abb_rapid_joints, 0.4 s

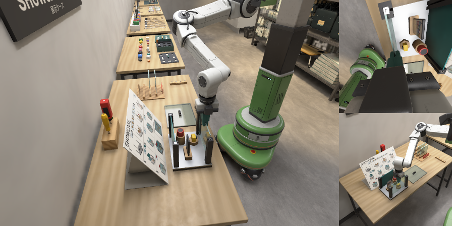R joints 6 86 -116 101 80 -66 29, 754 306 184, 0 0 -100, 94 -35 0, 2. Torso joints 594. Base. Camera 1187 867 768, -33 -73 -60, -90 44 -4
MoveAbsJ [5.7,85.6,-115.8,101.5,80.0,-66.0,29.2], vmax, fine, tool0;
g_MoveTo 2.3;
Set_torso [593.7];
Set_base [0.0,0.0,0.0];

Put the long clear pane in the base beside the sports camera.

MoveAbsJ [5.1,83.6,-117.1,99.6,78.3,-64.9,28.7], vmax, fine, tool0;
g_MoveTo 0.3;
Set_base [0.0,-0.2,0.0];
